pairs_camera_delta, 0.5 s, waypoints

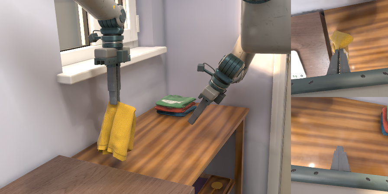R 176 88 1245, -45 75 49, 49 -26 83, 0. L -97 10 1040, 2 98 21, 49 -19 85, 3. Base. Camera 1285, -5 -96 -27

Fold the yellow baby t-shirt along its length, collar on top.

R: position x=+0 y=+0 z=+1 | L: position x=+0 y=+0 z=+0 grip=+3 | base forward=+1 left=+0 turn_left=+0.0
